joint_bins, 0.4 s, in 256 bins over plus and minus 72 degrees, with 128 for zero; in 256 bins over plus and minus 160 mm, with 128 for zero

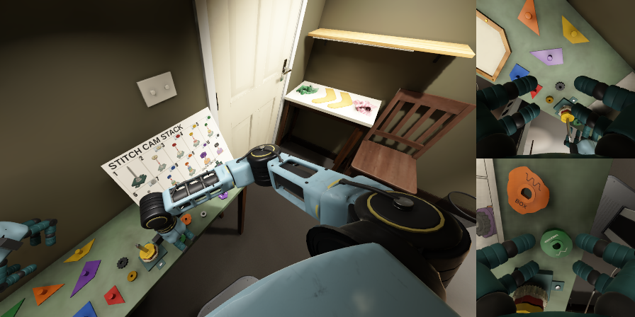R joints 65 9 -94 92 65 -83 -123, 376 46 15, 0 0 -100, -89 -47 0, 40, tips 19 -28 112, 19 28 112, -19 28 112, -19 -28 112. L joints 118 69 -123 111 -83 80 6, 441 321 173, 0 0 -100, 85 -53 0, 36, tips 19 26 111, 19 -26 110, -19 -26 110, -19 26 111. Torso joints 732. Base. Camera 122 -39 612, 58 -35 -74, -52 -85 0

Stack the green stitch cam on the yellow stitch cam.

125 127 126 125 126 131 127 75 128 132 126 128 125 126 128 124 126 128 132 126 128 128 128 128 128 128 128 81 128 128 128 128 128 128 128 128 128 128 128 128 128 128 128 128
